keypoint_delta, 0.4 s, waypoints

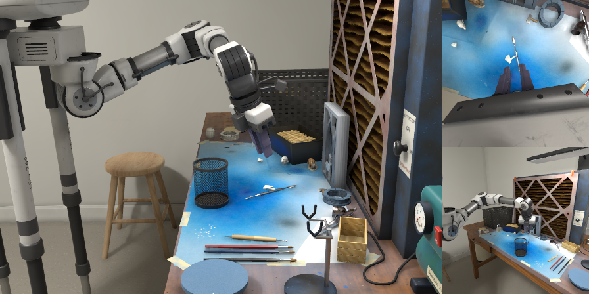R 92 362 1068, 31 94 16, 47 0 -88, 19. Camera 475, -1 31 95, 100 3 0

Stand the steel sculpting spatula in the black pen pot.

R504602497493503498493503498
